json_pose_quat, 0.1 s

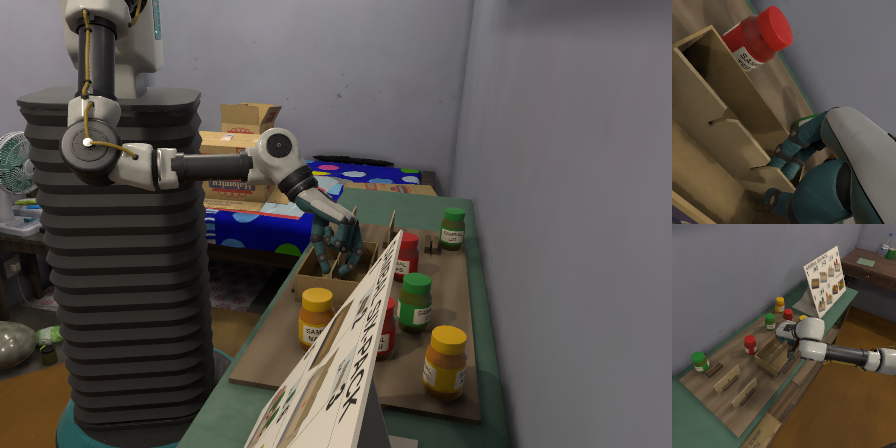R 412 -495 67, -4 -36 -93, 96 -29 7, 13, tips 15 32 124, 24 60 125, 7 61 125, -10 41 59, -22 40 54. Base. Camera 268 -1282 450, 17 92 -36, 99 -16 4
{"arm": {"position": [0.412, -0.495, 0.067], "rotation": [0.133, 0.792, 0.583, -0.124], "gripper": 0.013, "thumb": [0.015, 0.032, 0.124], "index": [0.024, 0.060, 0.125], "middle": [0.007, 0.061, 0.125], "ring": [-0.010, 0.041, 0.059], "little": [-0.022, 0.040, 0.054]}, "base": [0.000, 0.000, 0.000]}

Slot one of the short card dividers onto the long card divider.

{"arm": {"position": [0.412, -0.494, 0.074], "rotation": [0.132, 0.793, 0.583, -0.118], "middle": [0.006, 0.062, 0.126], "ring": [-0.010, 0.040, 0.063], "little": [-0.022, 0.040, 0.056]}}
